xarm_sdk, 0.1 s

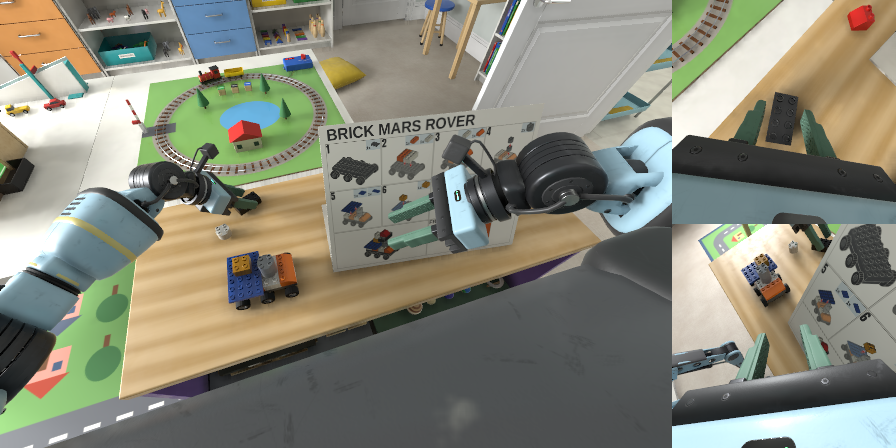R 379 -188 185, 30 67 -68, 91 -42 -1, 41. L 665 64 28, 30 -58 -76, -89 -46 0, 47. Base. Camera 181 -22 545, 54 -17 -82, -30 -95 0
right.set_servo_cartesian([378.8, -187.7, 185.4, -179.2, -47.2, 64.6])
right.set_gripper_position(320)
left.set_servo_cartesian([664.9, 63.5, 28.4, 179.9, -40.3, -62.6])
left.set_gripper_position(360)
base.move(0.0, 0.0, 0.0)

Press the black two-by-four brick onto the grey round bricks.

right.set_servo_cartesian([378.7, -187.6, 185.4, -179.2, -47.2, 64.7])
left.set_servo_cartesian([664.9, 63.5, 20.4, 179.9, -40.3, -62.6])
base.move(0.0, -0.2, 0.0)
